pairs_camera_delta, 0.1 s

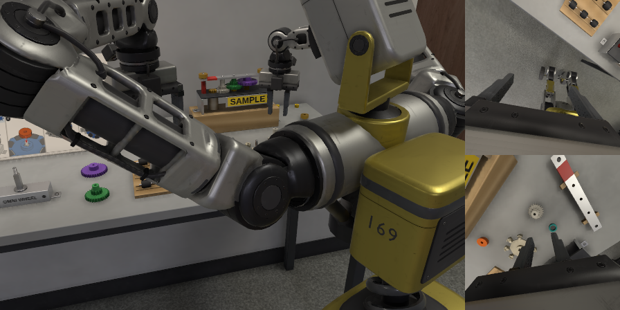R 137 -134 1171, 1 89 46, 96 13 -26, 35. L -152 -38 695, 0 89 46, 83 -26 49, 110. Base. Camera 542, 0 -89 -46

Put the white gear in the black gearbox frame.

R: position x=+0 y=+17 z=+42 rotation rx=+0.2 ry=+4.8 rz=+2.6 | L: position x=+0 y=+0 z=+0 | base forward=+0 left=+0 turn_left=+0.0
